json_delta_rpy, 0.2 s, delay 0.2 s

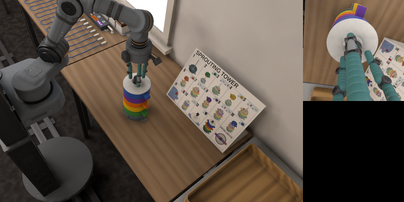R 439 -218 245, 0 0 -100, 49 87 0, 50. Base. Camera -23 -810 1092, 41 44 -80, 79 -61 8

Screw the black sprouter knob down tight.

{"arm": {"position": {"x": 0.4, "y": -0.2, "z": 11.2}}}
